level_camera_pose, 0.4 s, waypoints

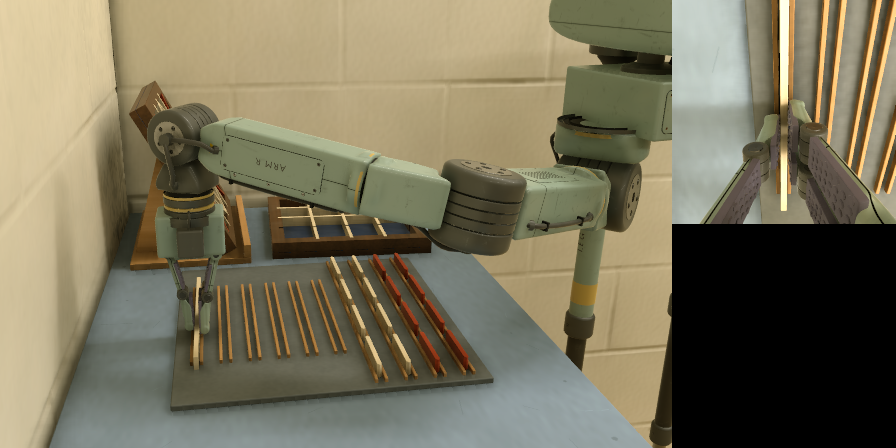R -184 427 873, 0 100 -1, 99 0 16, 6. Base. Camera 1281, 0 32 95, 100 0 0
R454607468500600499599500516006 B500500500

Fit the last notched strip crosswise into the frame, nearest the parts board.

R455600470500600500598500520000
